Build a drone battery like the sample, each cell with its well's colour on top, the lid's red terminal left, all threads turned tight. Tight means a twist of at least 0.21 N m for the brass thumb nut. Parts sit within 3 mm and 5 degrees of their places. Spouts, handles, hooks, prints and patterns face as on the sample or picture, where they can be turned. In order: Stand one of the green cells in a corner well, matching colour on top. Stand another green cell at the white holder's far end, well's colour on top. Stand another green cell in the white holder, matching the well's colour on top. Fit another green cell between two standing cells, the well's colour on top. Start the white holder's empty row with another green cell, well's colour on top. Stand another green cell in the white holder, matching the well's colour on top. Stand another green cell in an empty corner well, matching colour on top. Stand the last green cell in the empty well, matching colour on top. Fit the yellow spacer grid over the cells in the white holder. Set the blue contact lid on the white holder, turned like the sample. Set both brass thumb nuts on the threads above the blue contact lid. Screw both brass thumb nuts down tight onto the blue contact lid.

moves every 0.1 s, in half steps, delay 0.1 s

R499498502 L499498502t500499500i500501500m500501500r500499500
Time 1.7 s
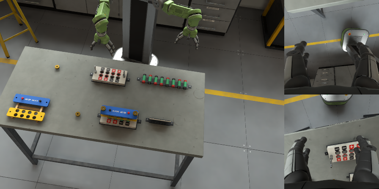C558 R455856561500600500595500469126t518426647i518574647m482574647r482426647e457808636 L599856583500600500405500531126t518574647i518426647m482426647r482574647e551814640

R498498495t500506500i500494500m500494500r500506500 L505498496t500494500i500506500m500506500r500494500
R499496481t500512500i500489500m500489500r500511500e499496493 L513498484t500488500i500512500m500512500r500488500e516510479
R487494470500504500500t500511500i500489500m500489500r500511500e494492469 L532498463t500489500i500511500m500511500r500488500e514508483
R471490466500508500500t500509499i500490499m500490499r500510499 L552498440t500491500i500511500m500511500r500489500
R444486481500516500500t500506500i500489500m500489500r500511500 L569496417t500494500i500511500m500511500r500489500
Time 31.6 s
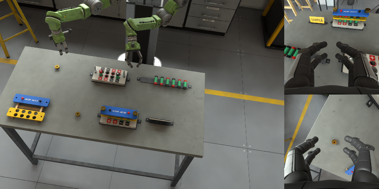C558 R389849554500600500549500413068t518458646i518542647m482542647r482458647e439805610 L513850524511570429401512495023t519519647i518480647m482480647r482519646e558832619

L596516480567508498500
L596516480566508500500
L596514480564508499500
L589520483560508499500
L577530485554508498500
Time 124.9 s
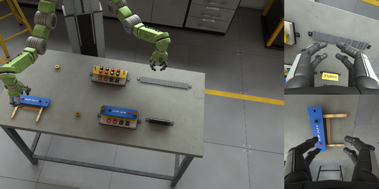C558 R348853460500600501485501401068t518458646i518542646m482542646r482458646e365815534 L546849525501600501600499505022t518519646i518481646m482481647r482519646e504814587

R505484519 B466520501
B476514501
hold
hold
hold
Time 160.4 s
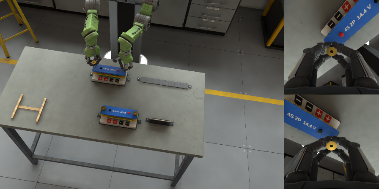C558 R443856532500600500408500461002t519492646i518509647m482508647r482492647e439808608 L493856525500600500444500583001t519508646i518491647m482492646r482508647e518821592

R506504494e501492489 L492504498
R504506493e503490490 L494506499
R503508495e501494494 L497508501
R503510499 L499510502
R501508503 L501508503
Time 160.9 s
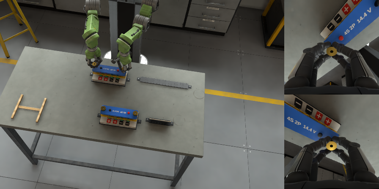C558 R444858531500600500408500461002t519492646i518509647m482508647r482492647e439807607 L492858524500600500444500583001t519508646i518491647m482492646r482508647e518822592

R500510504 L501508503
R501510503 L501508503
R501508503 L501508503
R501504503 L501506503
R499502502
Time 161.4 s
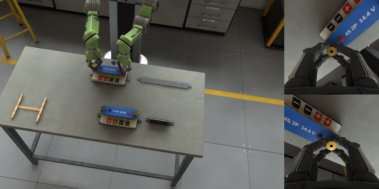C558 R444860531500600500408500461002t519491646i518509647m482508647r482492647e439809607 L492861524500600500444500583001t519508646i518491647m482491646r482508647e518824592

hold
hold
R501500503500542500500 L499500502500542500500
R501500503500586500500 L499500502500586500500
R500500504500608500500 L501500503500610500500
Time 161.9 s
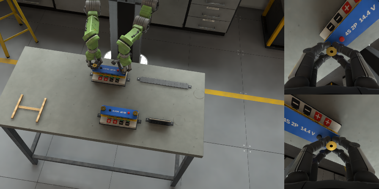C558 R444860531500600500402500478002t519491647i518509647m482508647r482492647e440810607 L492861524500600500461500592001t519508646i518491647m482492646r482508647e518823592

R500500504500606500500 L501500503500606500500e500480504
R500500504500582500500 L499500502500580500500
R501500503500556500500 L499500502498554499500
R501500503500538500500 L501500503498540499500
R501500503500536500500 L501500503500536500500
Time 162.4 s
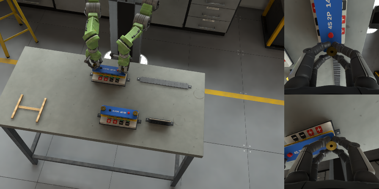C558 R444861531500600500412500548002t519491647i518509647m482508647r482492646e440813607 L492861524500600500531500595001t519508646i518491647m482492646r482509647e518820593

R501500503500536500500 L501500503500536500500
R500500504500540500500 L501500503500540500500
R502500505500564500500 L499500502500564500500
R503500504500592500500 L499500502500590500500
R503500504502606501500 L501500503500606500500
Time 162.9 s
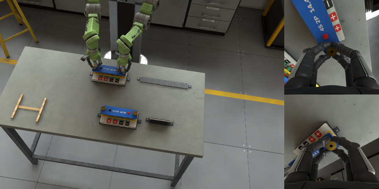C558 R444861531500600500442500581002t519491647i518508647m482508647r482492647e440816606 L492861524500600500569500572001t519508646i518491647m482492646r482509647e518818594

R503500504500604500500 L501500503500604500500
R503500504500580500500 L499500502500580500500
R503500504500556500500 L499500502500554500500
R503500504500540500500 L501500503500540500500
R503500504500536500500 L501500503500538500500
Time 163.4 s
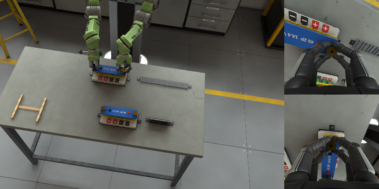C558 R445861531500600500510500600002t519490647i518508647m482508647r482492647e440819606 L491861524500600500600500510001t519508646i518491647m482492646r482509647e518815594

R503500504501536498500 L502500501500536500500
R503500502501540498500 L500500500500540500500
R503500502500564500500 L501500503500564500500
R503500502500590500500 L501500503500592500500
R502500501500606500500 L500500500499606502500
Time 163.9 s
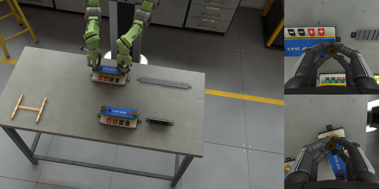C558 R445861531500600500559500581003t519490647i518508647m482508647r482491647e440822605 L491861524500600500590500456001t519508646i518491647m482492646r482509647e519813595

R502500501501610498500 L499500502500608500500
R502500501501610498500 L499500502500610500500
R502500501500604500500 L499500502500606500500
R502500501500580500500 L499498502499580502500
R502500501500554500500 L499498502499554502500
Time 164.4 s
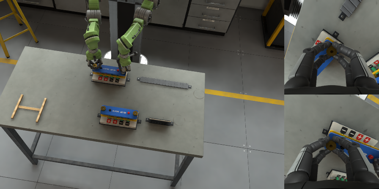C558 R445861531500600500600500510003t519490647i518508647m482508647r482491647e440826603 L492861524500600500528500404001t519508646i518490647m482492646r482509647e519809595

R502500501501540498500 L499500502500540500500
R502500501501536498500 L499500502500536500500
R501500503500536500500 L499500502500536500500
R501500503500536500500 L499500502499536502500
R502500501500536500500 L499498502500536500500
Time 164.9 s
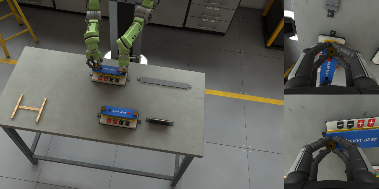C558 R445861531500600500596500474003t518490647i518508647m482508647r482491647e440826602 L492861524500600500492500400001t519508646i518490647m482491646r482509647e519807596

R501500503500536500500 L499500502500536500500
R501500503500536500500 L499500502498536499500
R501500503500536500500 L499500502499536502500
R502500501501536498500 L499498502500536500500
R502500501500536500500 L501498503500536500500
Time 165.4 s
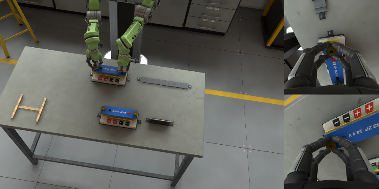C558 R445861530500600500581500442003t518490647i518509647m482508647r482491647e440826602 L492861524500600500458500409001t519508646i518490647m482491646r482509647e519806596

R501500503500534500500 L499500502500536500500e499508497
R501500503498536499500 L499500502500536500500
R501500503498536499500 L499500502500536500500
R501500503500536500500 L501498503500536500500
R501500503500536500500 L501498503499536502500
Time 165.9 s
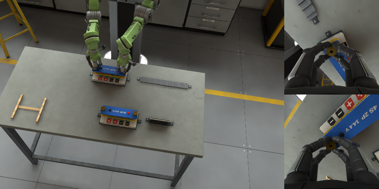C558 R445861530500600500559500419003t518490647i518509647m482508647r482491647e440826602 L492861524500600500431500428002t519508646i518490647m482491646r482509647e519806596

R502500501501540498500 L501500503499540502500e499510497
R501500503500564500500 L501500503500564500500
R499500502500590500500 L501500503500590500500e497504496
R499500502500606500500 L499500502500606500500
R499500502500610500500 L501500503500610500500e499502497
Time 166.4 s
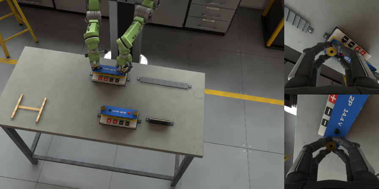C558 R444861530500600500509500400003t518490647i518509647m482508647r482492647e440826602 L492861524500600500404500473002t519508646i518490647m482491646r482509647e519807596

R501500503500610500500 L501500503500610500500
R501500503498610499500e501498498 L501500503500610500500e499504497
R500500504498610499500 L501500503500610500500
R500500504500602500500e500498500 L501500503500602500500
R501500503500566500500 L501500503500566500500e499494497
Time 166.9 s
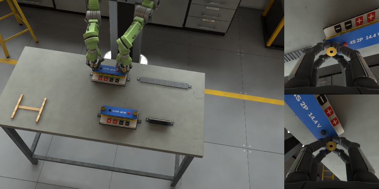C558 R444861531500600500418500443003t518491647i518509647m482509647r482493646e440826603 L492861524500600500429500570002t519508646i518490647m482491646r482509647e519805596

R499500502500528500500 L502500501500528500500
L501500503
R500498500
Ri500499499m500500499r500499500 Lt500501500r500500499
R501500503t500498500i500501499m500502499r500497500 Lt500503500i500499499m500498500r500502499
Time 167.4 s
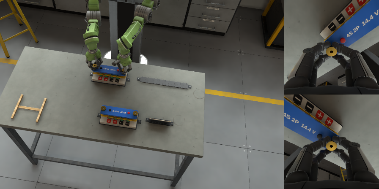C558 R444861531500600500411501454003t518491647i518509647m482509647r482492646e440826602 L492861524500600500438500578002t519508646i518490647m482491646r482509647e519806596

R499502502499492502500t500495500i500505500m500505500r500493500 L500500500500492500500t500507501i500496500m500495500r500505500
R501500503499456502500t500493500i500507500m500508500r500491500 L499500502500456500500t500508500i500493499m500492500r500507500
R501496503500418500500t500494500i500507501r500492501 L499496502500418500500t500507500i500494500r500507500
R503492504500396500500t500496500 L501494503500396500500t500503500m500495500
R501494503500392500500i500502500 L501494503498392499500m500498500
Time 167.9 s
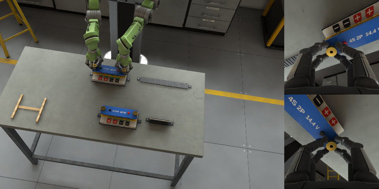C558 R444861531500600500443500418017t518483647i518516647m482516646r482484647e440824603 L492861524500600501409500540017t519517646i518484646m482484646r482516646e519808595

R503496504500390500500 L501494503498392499500
R501498503500390500500 L499496502500390500500
R501498503500392500500 L499498502500390500500
R499498502500392500500t500501500 L502500501500390500500
R501498503500390500500 L501500503500392500500
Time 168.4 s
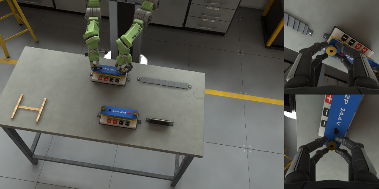C558 R444861531500600500535500406019t518483647i518517647m482517646r482483647e440820605 L491860524500600500415500448017t519517647i518483646m482483646r482517646e519813595

R501498503500390500500 L501500503500392500500
R501498503500392500500 L501498503500392500500
R499498502500392500500 L501498503500390500500
R499498502500390500500 L499498502500390500500
R501498503500390500500 L499500502500390500500
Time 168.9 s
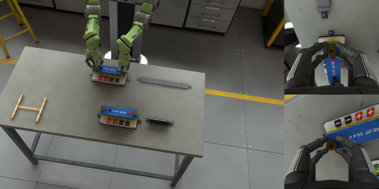C558 R444860531500600500597500476018t518483647i518517647m482517646r482483647e440816606 L492860524500600500495500400017t519517647i518483646m482483646r482517646e518818594

R501500503500390500500 L499500502500390500500
R501500503500390500500e500492500 L501498503500390500500e498504495
R501498503500390500500 L501498503500390500500
R501496503500390500500e499494497 L501500503500390500500e499496497
R501498503500390500500 L501500503500390500500
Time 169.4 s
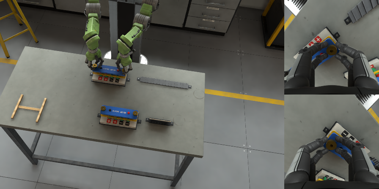C558 R445860531500600500574500567018t518483647i518517647m482517646r482483647e440813607 L491861524500600500579500439017t519517647i518483646m482483646r482517646e518821593

R499498502500390500500 L501498503500390500500
R499500502500392500500 L501498503500392500500
R501500503498390499500 L499498502500392500500
R501498503498390499500 L499498502500390500500
R501498503500390500500 L501498503500390500500
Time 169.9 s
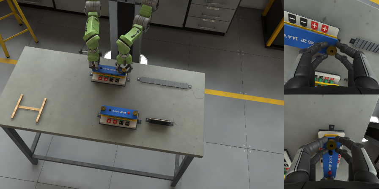C558 R445861531500600500487500599018t518483647i518517647m482517646r482483647e440809607 L491861524500600500595500531017t519517647i518483646m482483646r482517646e517824592

R499498502499392502500 L501498503500392500500
R501498503500390500500 L501500503500390500500
R501498503500390500500e499494497 L501498503500390500500
R501498503500390500500 L501498503500390500500
R501502503498392499500e499504497 L501500503499392502500
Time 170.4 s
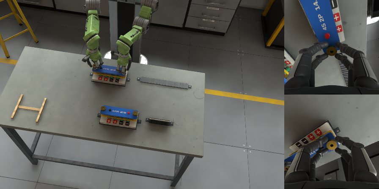C558 R445860531500600500411500545018t518483647i518517647m482517646r482483647e440806608 L491861524500600500528500596017t519517647i518483646m482483646r482517646e517826591

R499502502500390500500 L501502503499390502500
R499504502500392500500e499502497 L501504503500390500500
R501500503500398500500 L500502500500398500500
R501502503500434500500 L499502502500434500500
R501498503500472500500e500506496 L501498503
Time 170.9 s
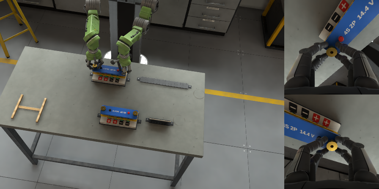C558 R445861531500600500408500461018t518483647i518517647m482517646r482483647e440805608 L491862524500600500445500583017t519517647i518483646m482483646r482517646e517827591

R501500503
hold
hold
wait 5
Rt500505500i500495500m500496500r500505500 Lt500495500i500505500m500504500r500496500
hold
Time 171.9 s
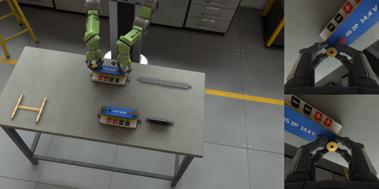C558 R445861531500600500408500461016t518485647i518516647m482516646r482484647e440807608 L492862524500600500445500583015t519516647i518484647m482483646r482517646e517827591

Rt500505500i500495500m500496500r500506500 Lt500495500i500505500m500504500r500496500
Rt500503500i500495500m500495500r500504500 Lt500496500i500504500m500505500r500496500
Rt500502499i500496498m500497499r500504498 Lr500496500
Rt500505498i500491496m500492497r500509496 Lt500497498i500505498m500505498r500496498
Rt500509496i500486493m500487494r500514493 Lt500494497i500509496m500510496r500491496
Rt500510496i500485493m500486493r500515493 Li500509496m500510495
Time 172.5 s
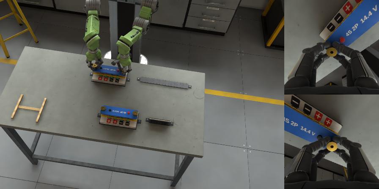C558 R445862531500600500408500461000t519493645i518508645m482509645r482493645e440807608 L492862524500600500445500583000t519508645i518492645m482489646r482510645e517827591

R502498501498524499500 L501498503500522500500t500494498i500509496m500510496r500491497
R502496501498564499500i500487495m500487495r500511496 L500496504500564500500
R501496503500596500500 L501496503500596500500r500492497
R501496503500608500500i500488495 L501498503500608500500i500509496
R501498503500610500500i500489495m500489495r500510496 L501496503499610502500t499495498m500508497r500492497
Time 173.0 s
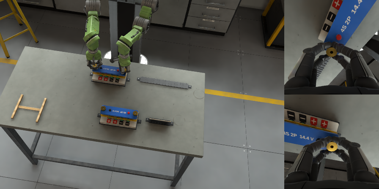C558 R445862531500600500400500507000t519494645i518507645m482508645r482494645e440810607 L492862524500600500489500599000t519506645i518493645m482493645r482508645e518825592

R503498504500610500500t499505498i500492497m500491496r500507497 L501496503497610501500m500508496r500492496
R503498504500610500500t499504499i500494498m500493497r500505498 L501496503498610499500
R503498504499610502500t499503499i500495498m500495498r500503499 L501496503500610500500t499496498i500508497m500506497r500493497
R503498504500610500500t500502499i500497499m500497499r500502499 L501496503500608500500t500497498i500507497m500505498r500494497
R503498504500610500500t500501499i500498499m500498499r500501499 L501496503500608500500
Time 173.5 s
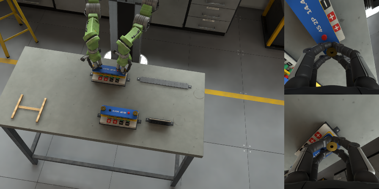C558 R444862531500600500449500586000t519493646i518507645m482508645r482494645e440815607 L492862524500600500576500565000t519506645i518493645m482493645r482508645e518821593

R503498504500610500500t500501500m500498500r500502500 L501496503500610500500m500504498r500495498
R503498502500610500500t499500500i500499500m500499500r500501500 L501496503500610500500t499496498i500508496m500506497r500493497
R503498502500610500500 L501496503500610500500t499494497i500510495m500508496r500491496
R503498504500610500500 L501496503500610500500i500511495r500490495
R503498502500610500500m500500499r500501500 L501496503499610502500m500509496
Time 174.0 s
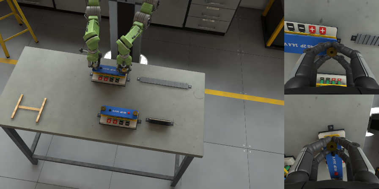C558 R444862531500600500543500590000t519492646i518507646m482509646r482493646e440820605 L491862524500600500597500475000t519506645i518493645m482494644r482508645e519816594

R503498502500610500500t500501500i500501500 L501496503499610502500t499493497i500511495r500489495
R503498502500608500500m500501500r500501500 L502496501500610500500
R503498502500610500500 L502496501500610500500m500509496
R502498501501610498500t499500500r500500499 L501496503498608499500
R502498501501610498500 L501496503497610501500t500494497i500510495m500508496r500491496
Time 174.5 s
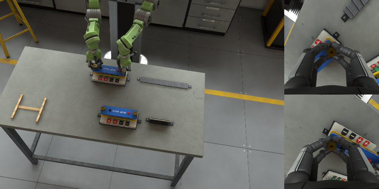C558 R445861531500600500599500516000t519491647i518507646m482509646r482492646e440825603 L492862524500600501534501406000t519506645i518493645m482494644r482508645e519812595

R501498503500610500500 L501496503500610500500t500495498m500507497e500466500
R501498503500610500500r500501500 L501496503500610500500i500509496r500492497e499476497
R501498503500610500500 L501496503500610500500m500506497
R501498503500610500500m500499500 L501496503500610500500t499496498i500508496r500493497e499500497
R503498504500608500500 L499496502500610500500t499497498m500505497r500494497
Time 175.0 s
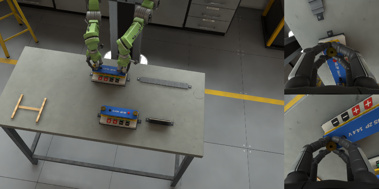C558 R445862531500600500562500421001t518491647i518508646m482510646r482491646e440827603 L492862524500600501434501425000t519506645i518493645m482494644r482508645e519808596

R503498504500610500500 L499496502499610502500t499497499i500507497m500504498r500495498e499504497
R503498504500610500500 L501496503499610502500i500506497
R503498504500610500500 L501496503500610500500t499496498i500509496m500507497r500493497e499502497
R503498504501610498500m500499500 L501496503500610500500m500506497e498502495
R503498504498610499500m500499500 L501496503500610500500t499497498i500507497m500505498r500494497
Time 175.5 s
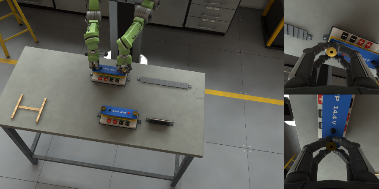C558 R444862531500600500479500402001t518491647i518508646m482510646r482491646e440827603 L492862524500600500400500502000t519506645i518493645m482493645r482508645e519808596

R503498504498608499500 L501496503500608500500r500495498e499492497
R503498504500608500500e502490501 L501496503500608500500e499500497
R503498502500586500500 L501496503500586500500t500495498i500510496m500507497r500492497
R503498502500546500500 L501496503499546502500m500508497
Rm500499500 Lt500496499i500508497m500506498r500493497
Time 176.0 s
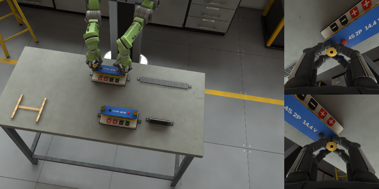C558 R445862531500600500413500451002t518491647i518509646m482510647r482492646e440826603 L492862524501600500436500577000t519506645i518493645m482493645r482508645e519807596

Lt499498500i500506498m500504499r500496499
L501496503500500500500i500505498m500503499r500497499
Lt499500499i500504498m500502499r500498499
Rt500499500i500499500m500500499r500499500 Lt499500499i500503499m500501499r500498499
R501496503t500496500i500503500m500502499r500495500 L501496503t500504500i500498500m500497500r500502500
R501496503500476500500t500493500i500506500m500505500r500492501 L501494503500476500500t500508501i500493501m500492501r500507501
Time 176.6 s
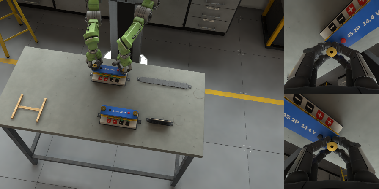C558 R445862531500600500411500454003t518491647i518510646m482511647r482492646e440826603 L492862524500600500438500578000t519507645i518492646m482492645r482508646e519807596

R501494503500434500500t500493500i500507500m500506500r500491501 L501492503500436500500t500509501i500491500m500491501r500508501
R501494503500402500500i500506500m500505500r500493500 L501492503500404500500t499508501i500492500m500492501r500508501
R499494502498392499500i500503500m500504500r500497500 L501496503500392500500t500503500r500504500
R500494500498392499500m500502500 L499496502500392500500t500501500i500498500m500499500
R499496502500390500500m500500501 L499498502500390500500
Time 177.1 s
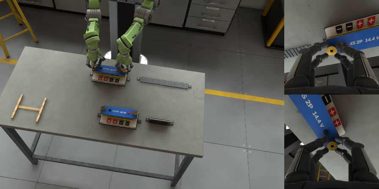C558 R445861531501600500460500408018t518483647i518517646m482518646r482483646e440823604 L492860524500600500403500522018t519517646i518483646m482483646r482517647e519811595

R501496503500390500500m500499500 L501498503500390500500
R501498503500390500500 L501498503500390500500
R501500503500392500500 L501498503500392500500
R501498503500392500500 L501498503500392500500
R501498503500392500500 L501500503500390500500
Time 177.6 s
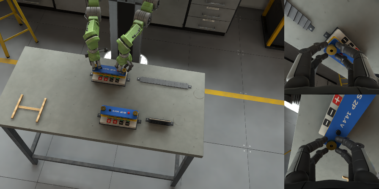C558 R445860531500600501553500415018t518483647i518517646m482517647r482483647e440818605 L492860524500600500426500432019t519517646i518483646m482483646r482517646e519816594

R499498502500390500500 L501500503500390500500
R499500502500390500500 L501500503500390500500
R501498503500390500500 L499498502500392500500
R501498503500390500500e500492500 L499498502500392500500e498502492
R501498503498392499500 L502498501500390500500
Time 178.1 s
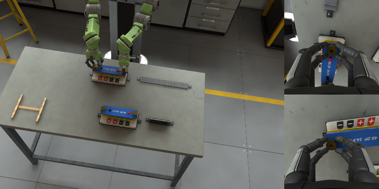C558 R445860531500600501600500496018t518483647i518517646m482517647r482483647e440814606 L492860524500600500514500401018t519517646i518483646m482483646r482517646e518820593

R501500503498392499500 L501498503500390500500
R501500503500392500500 L501498503500392500500
R499498502500390500500 L499498502500392500500
R499496502500390500500 L501498503500390500500
R501498503500390500500 L501498503500390500500
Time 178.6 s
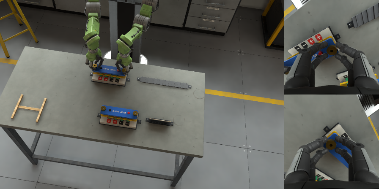C558 R445860531500600501560500580018t518483647i518517646m482517647r482483647e440810607 L492860524500600500590500455018t519517646i518483646m482483646r482517646e518824592

R501498503497390501500 L501498503500390500500
R501498503498392499500 L499498502500392500500
R499498502500390500500 L501500503500392500500
R499498502500390500500e499496497 L501498503499392502500
R501498503500392500500 L501498503499390502500
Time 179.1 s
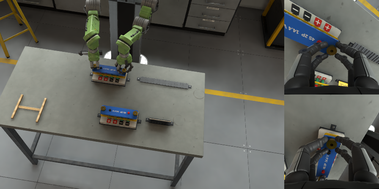C558 R445860531500600500468500595018t518483647i518517646m482517647r482483647e440807607 L492860524500600500588500548018t519517646i518483646m482483646r482517646e517826591

R501498503500392500500e501504498 L501498503500390500500
R501498503498390499500 L501498503500390500500
R501500503498390499500e498504499 L501500503500390500500
R499500502500390500500 L501502503500390500500
R501504503500390500500e500504496 L501502503500390500500
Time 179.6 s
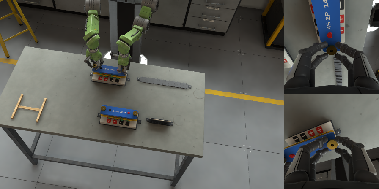C558 R445860531500600500404500528018t518483647i518517646m482517647r482483647e440807608 L492860524500600500509500600018t519517646i518483646m482483646r482517646e517826591

R501504503500390500500 L499502502500392500500
R501504503500414500500 L501502503500414500500
R499500502500456500500 L501500503500456500500
Le503486506
hold
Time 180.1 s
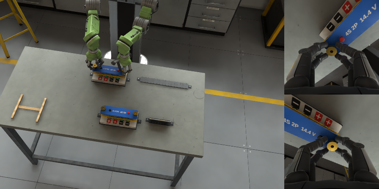C558 R445861531500600500408500461018t518483647i518517646m482517647r482483647e440806608 L492861524500600500445500583018t519517646i518483646m482483646r482517646e517826591

R501498503 L499498502497500501500
hold
L501498503500500500500
hold
hold
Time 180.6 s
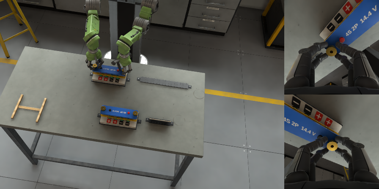C558 R445861531500600500408500461018t518483647i518517646m482517647r482483647e440806608 L492861524500600500444500583018t519517646i518483646m482483646r482517646e517827591

hold
Rt500505500i500496500m500495500r500505500 Lt500495500i500504500m500504500r500496500
hold
Rt500505500i500496500m500495500r500505500 Lt500495500i500504500m500504500r500496500
Rt500504500i500495500m500496500r500505500 Lt500496500i500504500m500504500r500495500
Rt500501499i500498499m500498499r500502499 Li500504500m500504500
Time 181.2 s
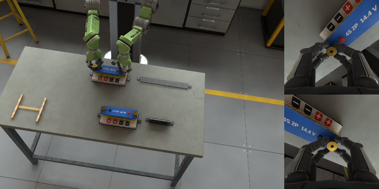C558 R445861531500600500408500461008t518489647i518513647m482512647r482488647e440806608 L492861524500600500445500583009t519512647i518487646m482487646r482513646e517827591

Rt500504498i500493497m500493497r500507497 Lt500498499i500503499m500503499r500497499
Rt500507496i500488494m500487494r500512494 Lt500494497i500508496m500509496r500492496
Rt500509496i500486494m500485493r500515493 Lt500490495i500513494m500515493r500487493
R501496503498522499500r500513494 L501498503500522500500i500512494r500487494
R501496503498564499500t500507497i500489495m500487494r500511495 L501496503500564500500t499492497i500512495m500513495r500488495
